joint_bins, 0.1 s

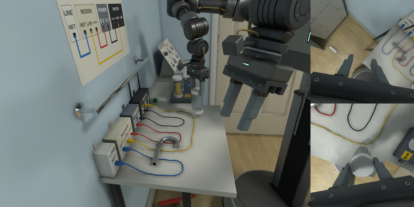R joints 103 28 -119 132 -65 -6 -4, 391 -203 144, 0 0 -100, 24 -97 0, 57. L joints 126 43 -118 122 -72 2 -8, 516 301 312, 32 3 -95, 9 -100 0, 46. Torso joints 779. Camera 718 599 528, -13 -88 -45, -98 19 -10

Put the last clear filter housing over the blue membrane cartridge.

131 129 129 129 127 132 129 121 128 128 128 128 128 128 128 106 128
